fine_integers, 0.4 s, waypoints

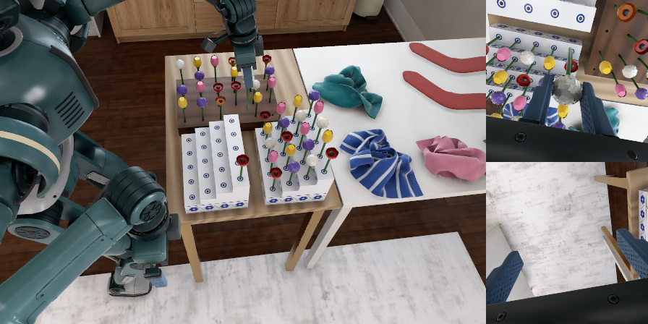R 314 -363 319, 0 0 -100, 0 100 0, 110. L 532 82 311, 15 -1 -99, 4 100 -1, 31. Base. Camera 418 -599 945, 9 55 -83, 99 -11 3
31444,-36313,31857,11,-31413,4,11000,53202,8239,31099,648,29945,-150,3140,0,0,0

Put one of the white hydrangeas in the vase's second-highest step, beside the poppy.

31453,-36328,31848,17,-31420,-1,11000,45391,-4342,30426,192,30027,-86,2152,-4,16,0
